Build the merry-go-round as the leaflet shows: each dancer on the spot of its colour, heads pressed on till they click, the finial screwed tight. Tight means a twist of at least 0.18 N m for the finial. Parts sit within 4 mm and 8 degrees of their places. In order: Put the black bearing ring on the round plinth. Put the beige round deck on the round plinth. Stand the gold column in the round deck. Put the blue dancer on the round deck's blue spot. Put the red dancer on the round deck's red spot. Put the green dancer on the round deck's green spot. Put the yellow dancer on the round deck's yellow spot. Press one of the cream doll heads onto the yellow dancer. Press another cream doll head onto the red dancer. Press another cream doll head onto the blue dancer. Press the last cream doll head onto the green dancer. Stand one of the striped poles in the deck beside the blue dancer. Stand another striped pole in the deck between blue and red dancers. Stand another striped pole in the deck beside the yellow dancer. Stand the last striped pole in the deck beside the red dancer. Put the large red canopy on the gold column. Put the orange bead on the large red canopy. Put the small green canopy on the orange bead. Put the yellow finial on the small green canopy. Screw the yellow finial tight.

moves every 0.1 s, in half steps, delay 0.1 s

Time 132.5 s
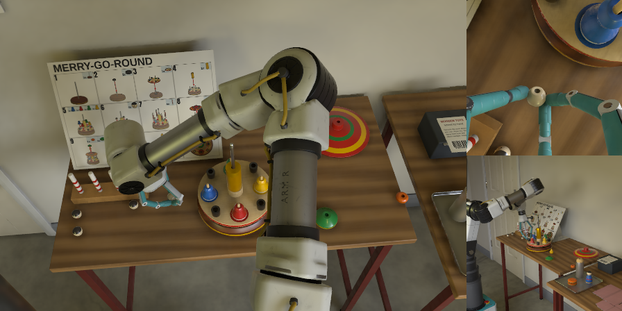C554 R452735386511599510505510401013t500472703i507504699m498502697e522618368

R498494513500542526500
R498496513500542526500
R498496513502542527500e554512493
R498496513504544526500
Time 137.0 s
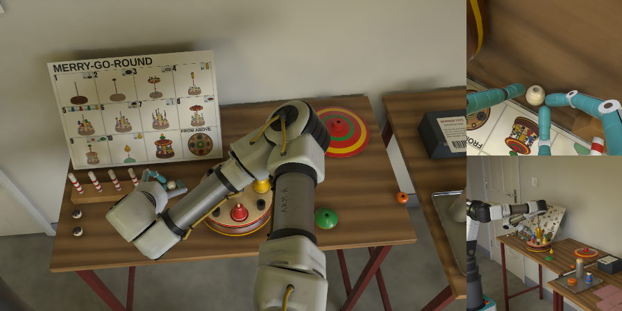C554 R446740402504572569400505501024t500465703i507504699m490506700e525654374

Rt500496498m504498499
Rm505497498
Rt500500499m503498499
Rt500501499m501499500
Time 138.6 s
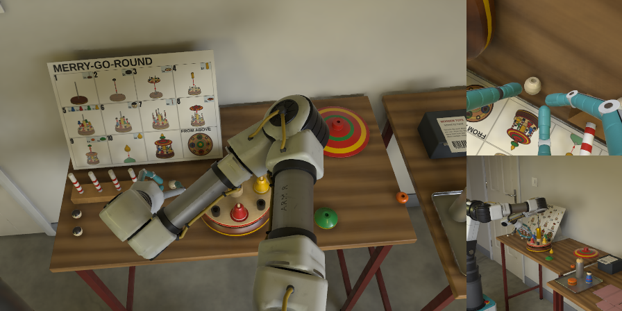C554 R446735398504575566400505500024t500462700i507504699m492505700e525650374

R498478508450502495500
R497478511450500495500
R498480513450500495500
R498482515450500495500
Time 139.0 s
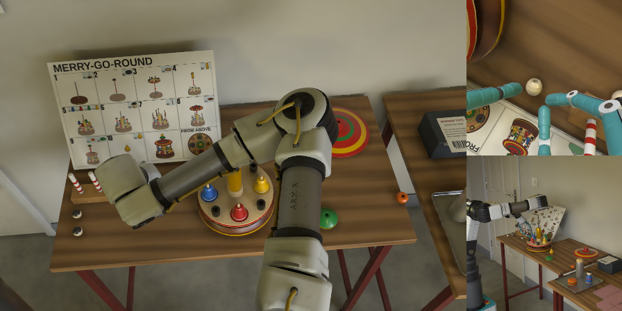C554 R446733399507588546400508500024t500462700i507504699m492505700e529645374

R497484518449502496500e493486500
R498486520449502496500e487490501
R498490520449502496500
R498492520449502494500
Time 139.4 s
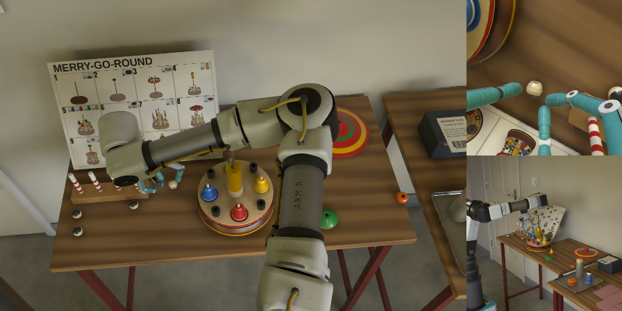C554 R446732400510597520401510498024t500462700i507504699m492505700e528642373

R498496520449502494500
R498498520449502494500
R499502517449502494500
R499504517452500494500
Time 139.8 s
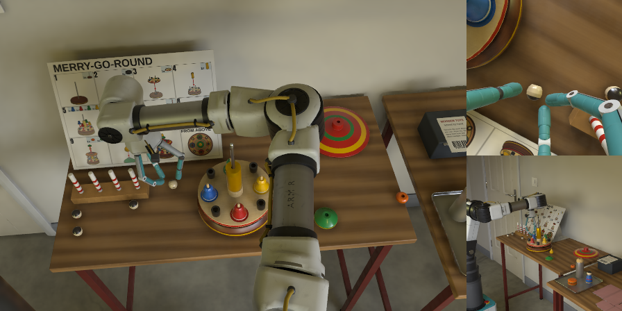C554 R447732402513599493401512496024t500462700i507504699m492505700e522644374

R499508514452500494500
R498510513454500493500
R499508506465502496500
hold
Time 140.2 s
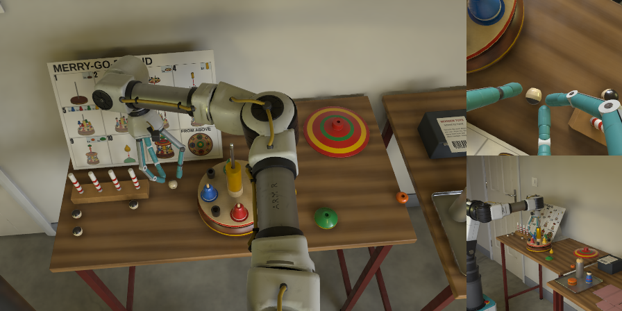C554 R447732403515593467401514493024t500462700i507504699m492505700e511650375

hold
hold
hold
hold
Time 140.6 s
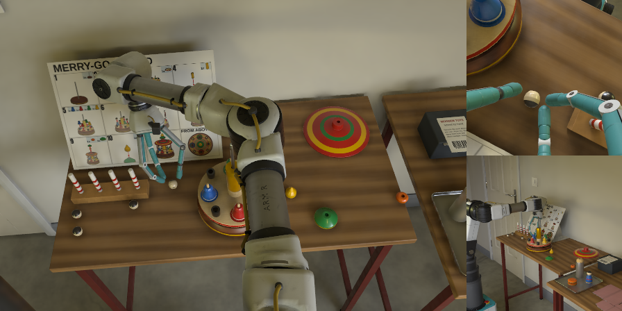C554 R447733403516590458401514493024t500462700i507504699m492505700e506652375

Rt500493500i496497499m505497499
hold
Rm503498499
Ri497499499
hold
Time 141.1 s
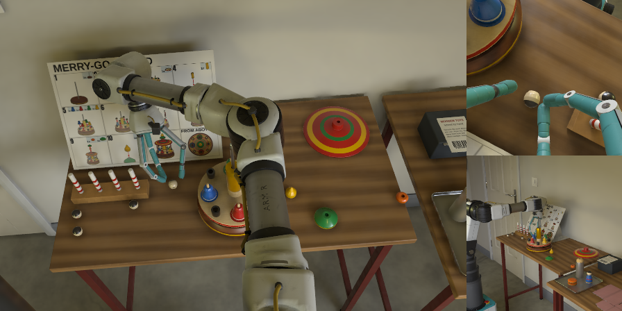C554 R447733403516590458401514493024t500455700i505502699m495502699e506652375

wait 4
R499512498500498500500e490504499
R499526498500496500500
R497536499500494500500
R497538499
R499532498502496499500
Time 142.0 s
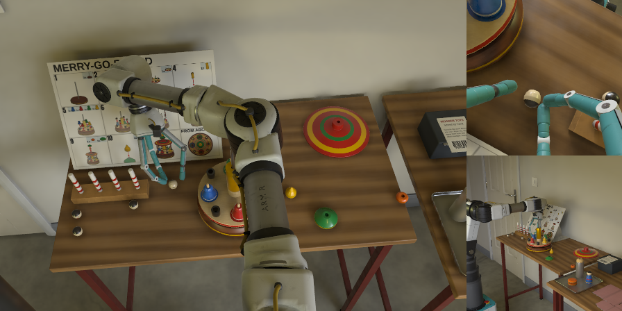C554 R447736403516589458401514491024t500455700i505502699m495502699e505653375

R498522497
R500512496
hold
hold
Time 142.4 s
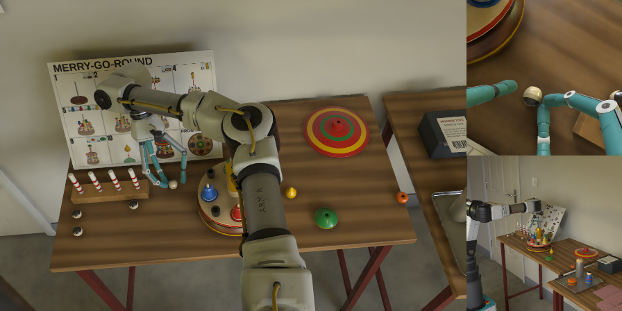C554 R447741403517590459402514489024t500455700i505502699m495502699e504656375

hold
R499498498
hold
Rt500510500
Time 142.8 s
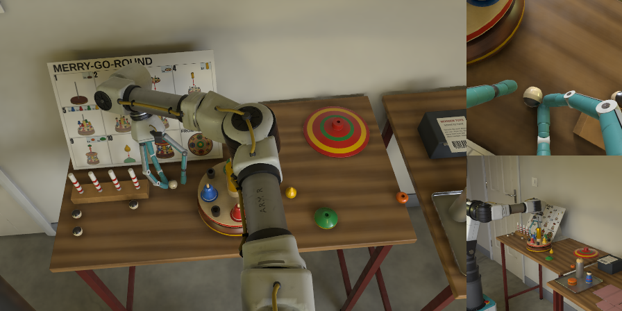C554 R447741403517590459402514489024t500455700i505502699m495502699e504656375

Rt500505502
Rt500504502
Rt500506501
Rt500508500
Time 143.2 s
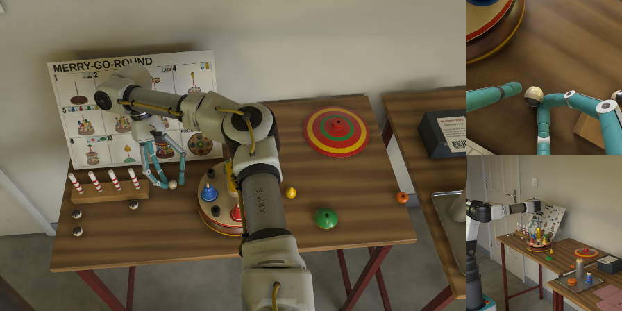C554 R447741403517590459402514489020t500462702i505502699m495502699e504656375

Rt500508500
Rt500508500
Rt500508500
Rt500509500i498499499
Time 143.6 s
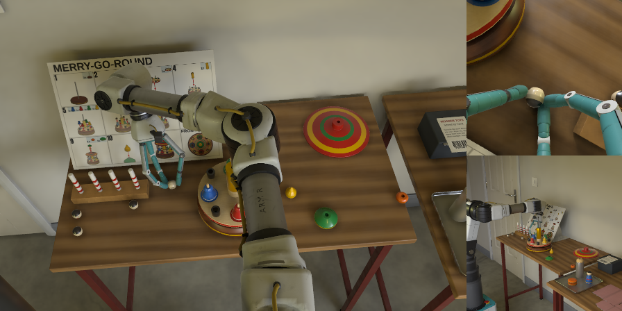C554 R447741403517590459402514489015t500471702i505503699m495503699e504656375

Rt500508499
hold
Ri496496498m504496498
Ri493493496m506494496
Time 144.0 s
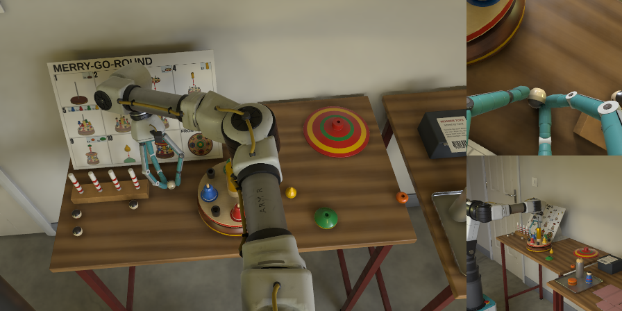C554 R447741403517590459402514489014t500473702i506505699m495504699e504656375

Ri491491495m507492496
Ri493493496m508491495
R498496497i496496499m509491496
R500484496504498502500i496497499m509492496
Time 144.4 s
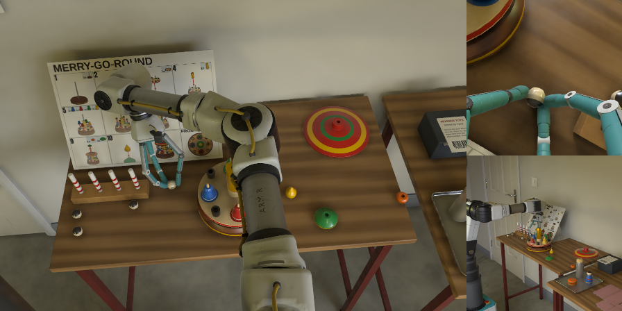C554 R447741403517590459402514489013t500471703i505502698m495502698e504656375

R499470491511496503500
R498452478522494505500
R495440461533490508500e575440501
R490440442541488513500e589434497
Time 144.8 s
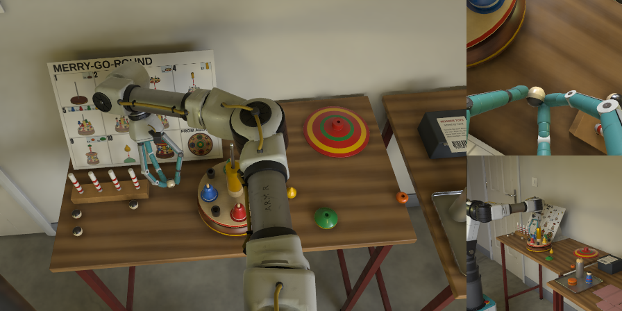C554 R447737402517592466402513488013t500471703i506503699m496502698e508653375

R488446427543488513500
R483456419544488515500
R478466415544488515500
R470474413545486517500
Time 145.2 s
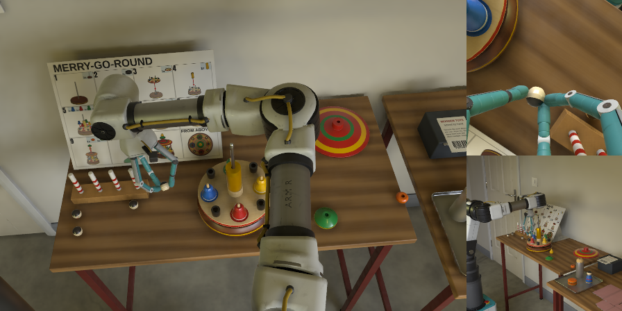C554 R444729394512599490402510484013t500471703i506503699m496502698e521643374

R465480413545486517500
R458486416544486518500
R452492422542488519500
R444498429543488520500e476498503
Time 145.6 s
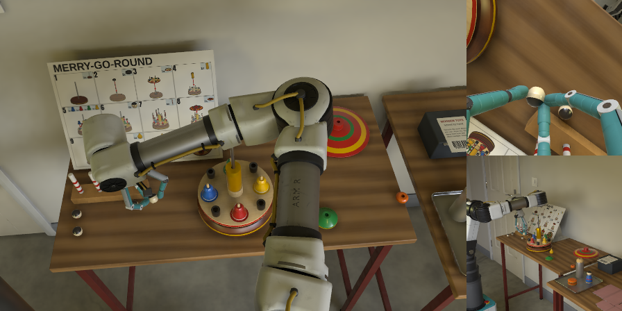C554 R438726383503599516402507479013t500471703i506503699m497502698e526639373

R439504434543486520500
R434508442543486520500
R433514448543486520500
R431522456544486522500
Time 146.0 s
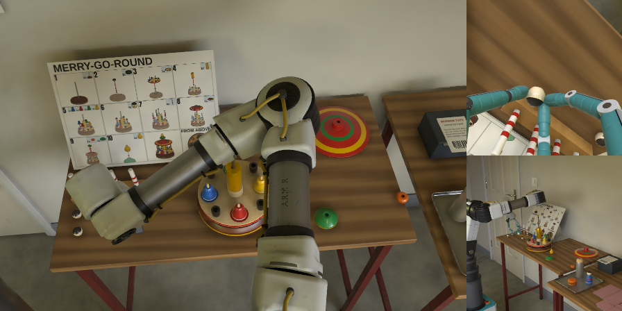C554 R428727375492592539404503474013t500471703i506503699m497502698e520639374

R429528461542486523500
R432536469543486525500
R437544473542488523500e421566497
R450550479540488523500e430566494
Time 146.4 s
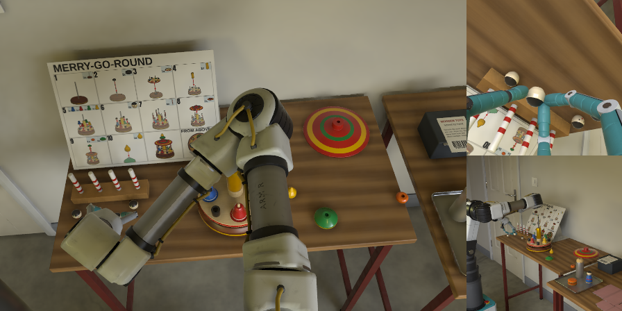C554 R417731371478579558406498467013t500471703i506503699m497502698e508646375

R465548484533490520500
R480534491523492514500
hold
hold
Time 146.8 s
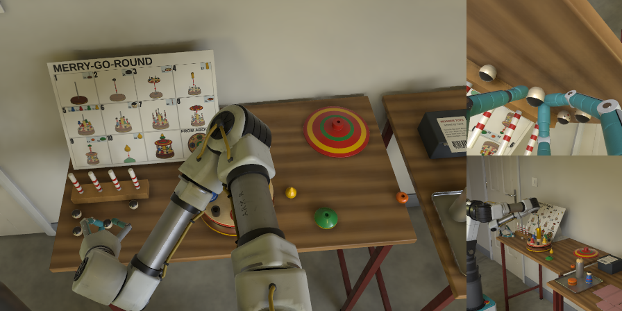C554 R411737370469565569408496462013t500471703i506503699m497502698e498656374

R498502497
hold
hold
hold
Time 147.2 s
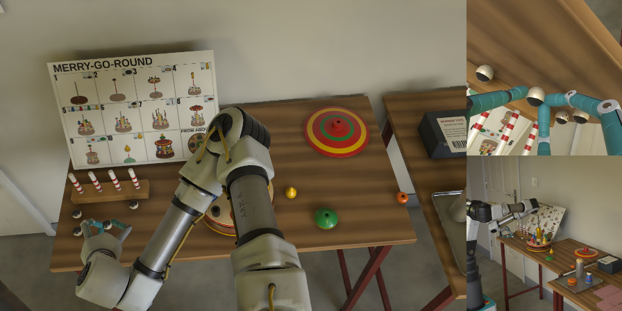C554 R410738370467564569408495461013t500471703i506503699m497502698e498657374

hold
R500500500497500499500
R500502500494498501500
R501504502491498501500
R500504500488496503500
R500506500489496502500
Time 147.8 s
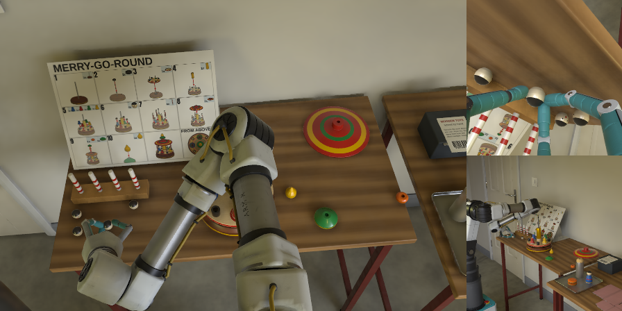C554 R411739370467566567408494461013t500471703i506503699m497502698e499657374

R498508501
R500506500496498500500
R499504498
hold
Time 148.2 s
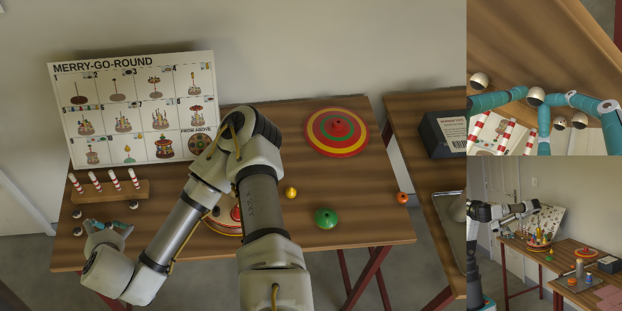C554 R411740370465569564409491460013t500471703i506503699m497502698e503657375

hold
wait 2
R497500499
hold
hold
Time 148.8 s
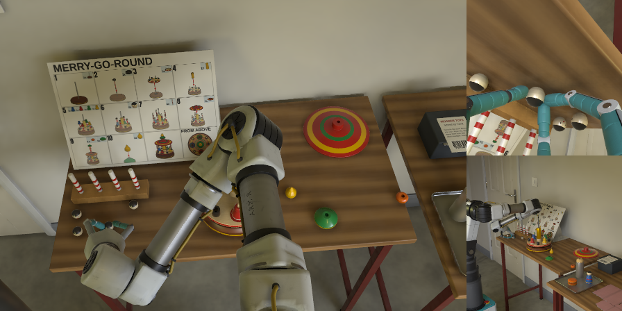C554 R411740370465569563409491460013t500471703i506503699m496502698e503657375

hold
R499500498t500492500i501502501m497502500
Rm495503500
R499500498t500493499m494504500
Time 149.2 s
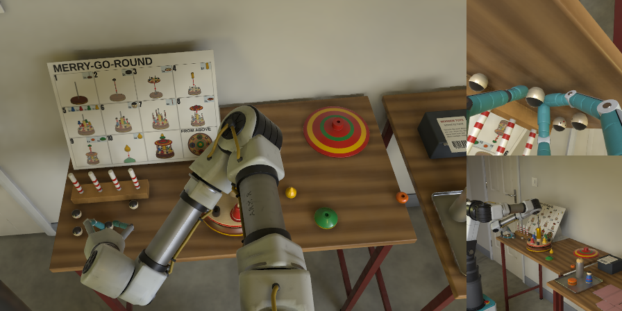C554 R410740370465569563409491460015t500469703i506503699m496502698e503657375

Rt500495499m498502501
Rt500496498m501500501
Rt500499498
hold
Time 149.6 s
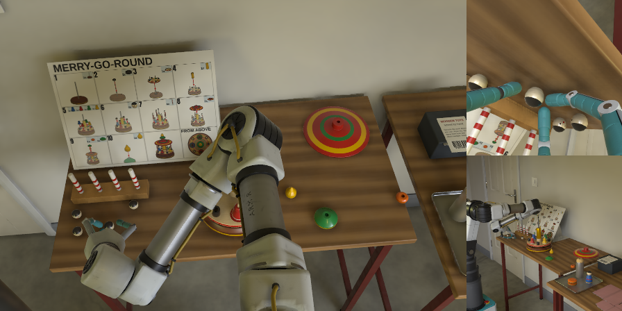C554 R411741370465569563409491460025t500460701i507504700m492505699e503657375

Rt500501500
Rt500501500
hold
Rm500500501
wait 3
R499494494t500514500i514508500m487508500
R497486488
R504474479
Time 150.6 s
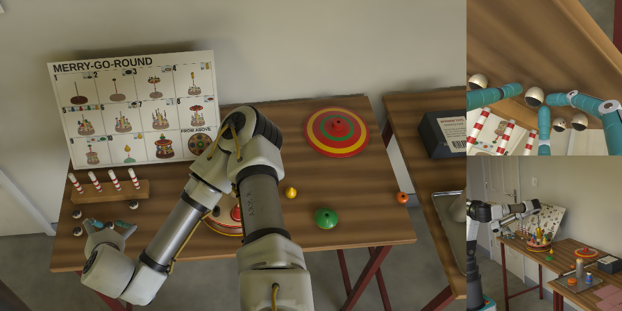C554 R411740370465569563409491460026t500466700i510506700m489506700e503657375

R507466472497500499500i508504501
R508464479489502493500i504501500e508464502
R505466490477502486500i501500500
R499468503467502480500i499499500
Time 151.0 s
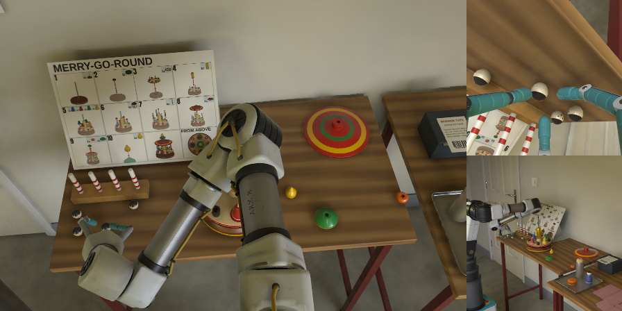C554 R411736367466570562409491460036t500476700i522513700m480512700e503655375

R497470511460502477500
R496472517458504477500
R495476519455504476500
R495480522455504476500
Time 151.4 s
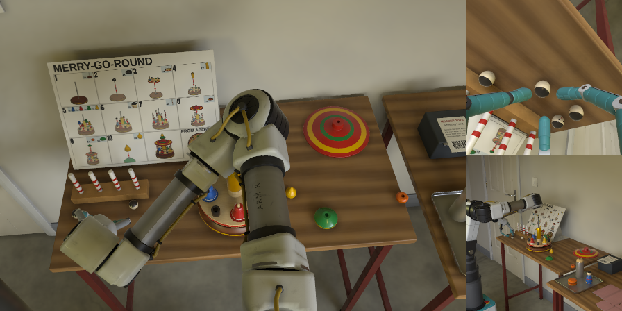C554 R412733367475584548407494463035t500476700i521512700m479512700e507646375

R494484525455502476500
R495490526453502477500
R495496526453502477500e486486497
R496502524453504477500
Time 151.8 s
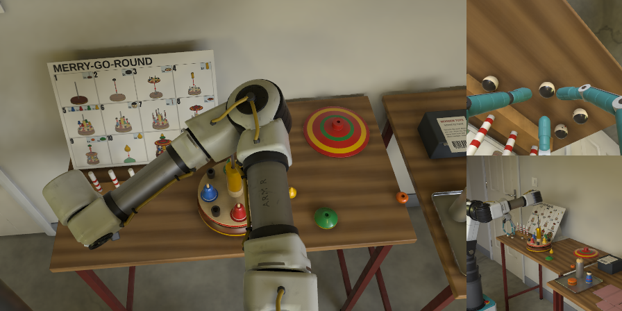C554 R413732370487596526406497466035t500476700i521512700m479512700e508640374

R494506518456504478500
R496506509469502484500
hold
hold
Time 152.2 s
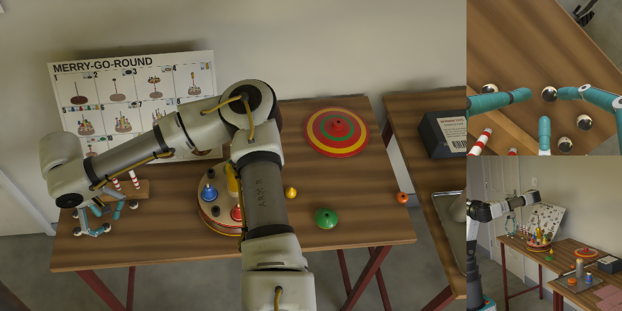C554 R413733372499600503405500468035t500476700i521512700m479512700e504640374

hold
hold
hold
R494508494
R489518490
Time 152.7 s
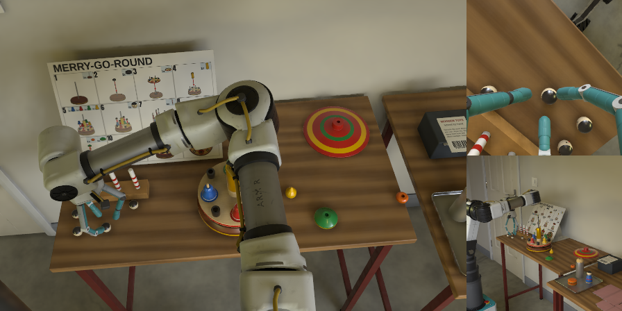C554 R413733372500600500405500467035t500476700i521512700m479512700e503641374

R488530491
R491536494
R495532496
R498526497
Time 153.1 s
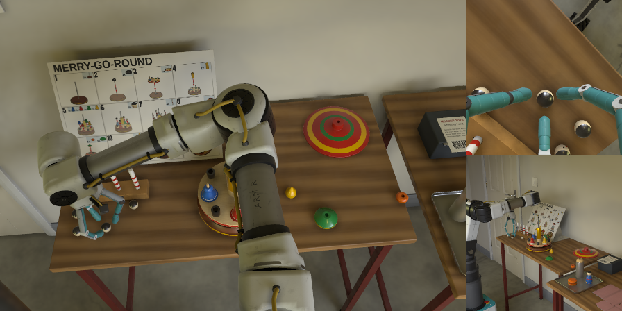C554 R412737371500600500405500467035t500476700i521512700m479512700e501643374

R498516497
hold
hold
hold
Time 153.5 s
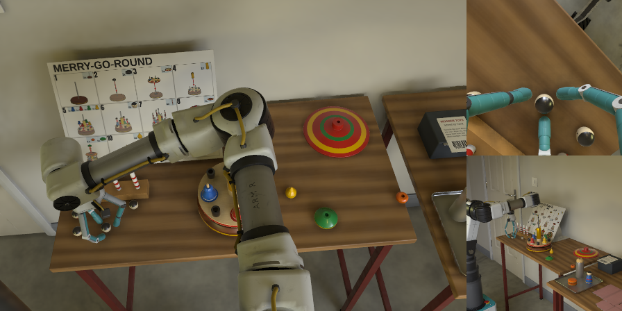C554 R412740371500600500405500467035t500476700i521512700m479512700e501645374

hold
Rt500507500i495497500m506496500
Rt500512500i490494500m510494500
Rt500505498i494497498m506496498
Rt500502500i499500500m501499500
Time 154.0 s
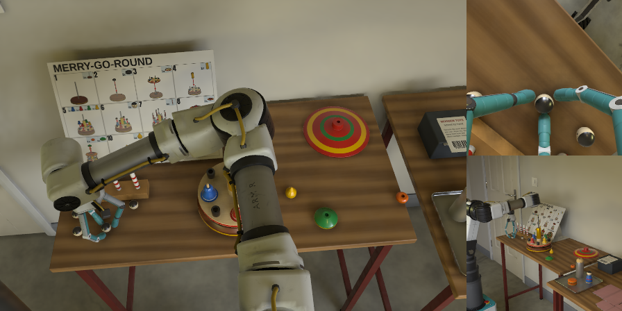C554 R412741371500600500405500467022t500483700i516509700m485509700e501645374

Rt500506498i494497497m507496497
Rt500511497i488493496m513493496
Rt500513495i483490493m518490493
Rt500512496i483490494
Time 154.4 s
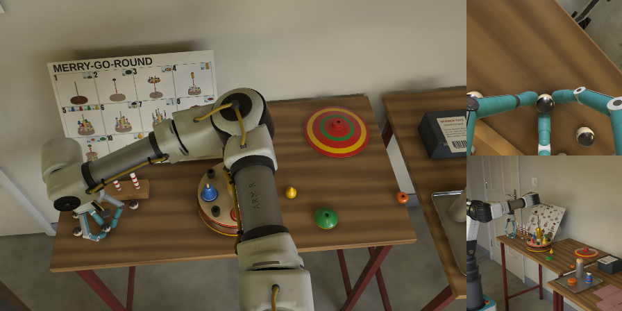C554 R412741371500600500405500467019t500485699i515509699m486508699e501645374

R499490498
R499476498
R503450498e506470499
R511418495e520452497
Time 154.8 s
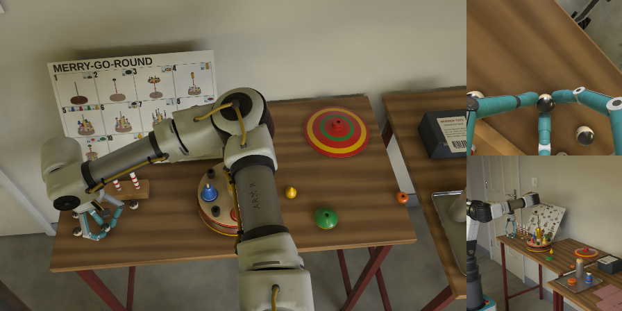C554 R412740371500600500405500468018t500486699i514508699m487508699e501645374

R529392494e537438496
R549376491e560432494
R567372491e576430491
R584376488e593434487
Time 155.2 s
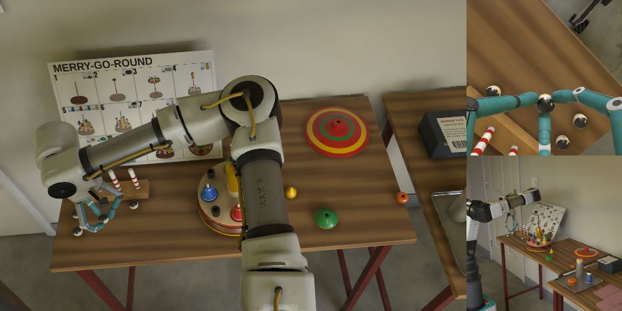C554 R415725371500600501405500468018t500486699i514508699m487508699e506636374

R597384490e602438482
R605390492e611446479
R613396496e614454472
R619404499e620460466
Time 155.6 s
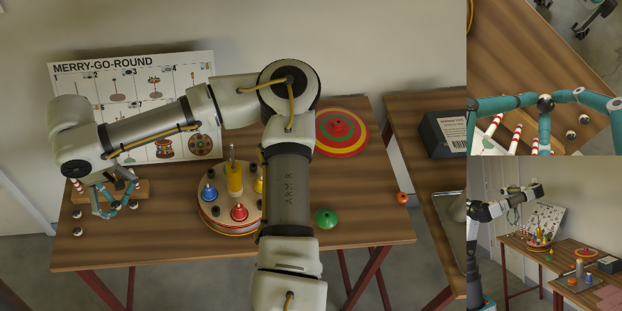C554 R429707370500600501405500468018t500486699i514508699m487508699e521626371

R625410505
R628414510
R629422515
R630426521
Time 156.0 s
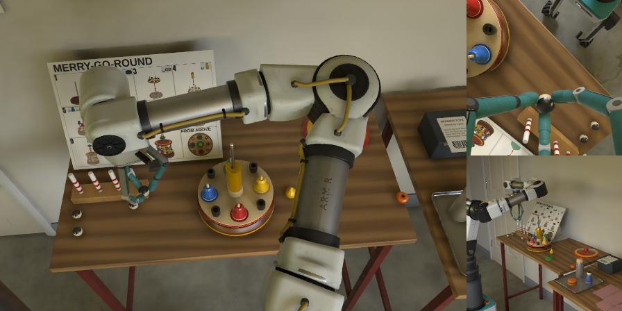C554 R449692370499600501405500467018t500486699i514508699m487508699e541620365

R632434527e614502444
R635436532e609506440
R636444538e603512439
R634450547499500498500e595520441
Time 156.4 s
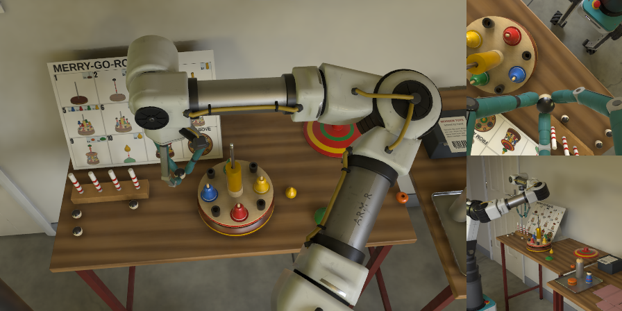C554 R470682374499600501405500467018t500486699i514508699m487508699e559620356

R635460551e586528445
R633470559t500511497i483492494m518491493e578532447
R628486562e568538454
R617504564e556538461
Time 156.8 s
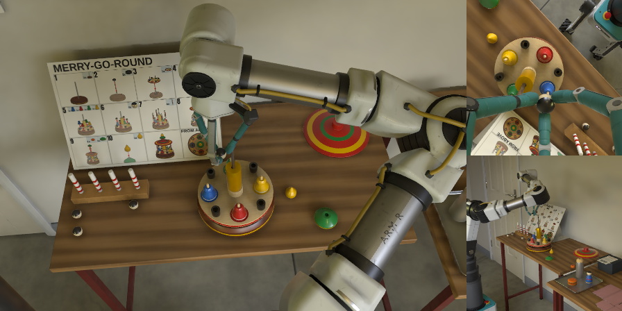C554 R491675382499600500405499467018t500486699i514508699m487508699e573623347

R594528553
R565550537
R536578520
R517606508
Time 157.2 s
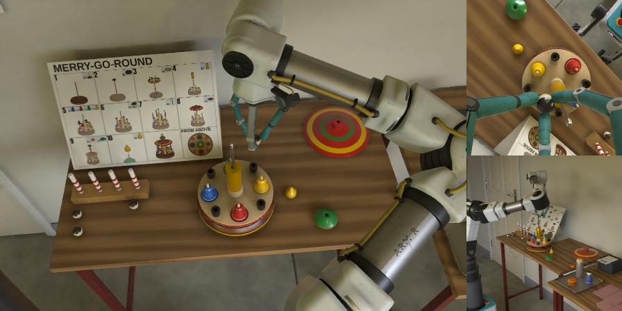C554 R508678391499600500405499467018t500486699i514509699m487508699e581629342

R506628501e523550491
R501638497
R498624497
R498600497
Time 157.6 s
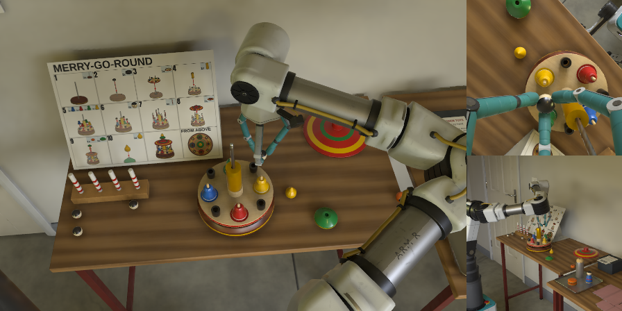C554 R510696393500600500405500468018t500486699i514509699m487508699e584636341

R498568497
R498538497
hold
hold
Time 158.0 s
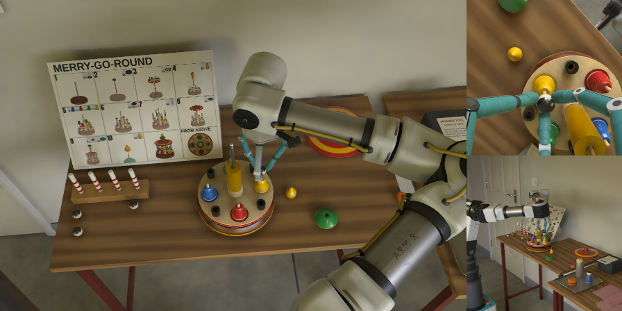C554 R510710393500600500405500467018t500486699i514509699m487508699e585641340

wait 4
R499496498
hold
hold
hold
R502500499498500504500
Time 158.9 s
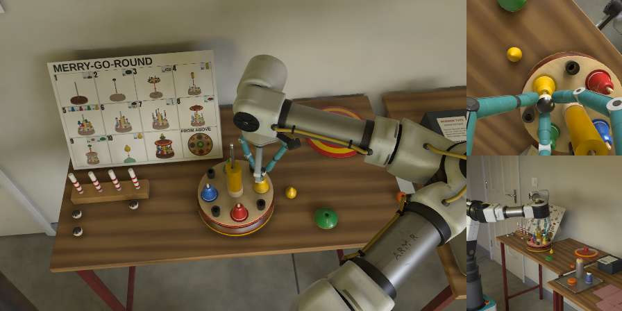C554 R510711393500600500405500467018t500486699i514509699m487508699e585642340

R502504499497500507500
R502508499
R502510499499500506500
R501512497
